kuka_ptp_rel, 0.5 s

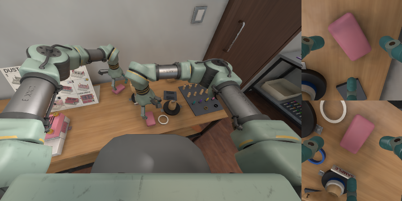R joints 85 7 -89 106 -139 125 130, 406 13 127, 3 -14 -99, -24 96 -15, 92, tips 0 -54 147, 47 27 147, -46 27 147. L joints 96 21 -122 57 -100 80 59, 660 242 80, 10 11 -99, 66 74 15, 91, tips 0 54 146, 46 -27 147, -47 -27 147. Torso joints 342. Base. Head 0 52. Camera 102 1 589, 61 0 -79, 0 -100 0

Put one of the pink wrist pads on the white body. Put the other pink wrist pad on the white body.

R: PTP_REL {A1 -8.29, A2 -0.39, A3 -4.90, A4 -2.92, A5 -6.01, A6 -6.24, A7 2.21}
R: GRIP(92.0)
L: PTP_REL {A1 -4.90, A2 -0.38, A3 0.39, A4 -1.98, A5 -0.89, A6 -3.88, A7 2.50}
L: GRIP(91.5)
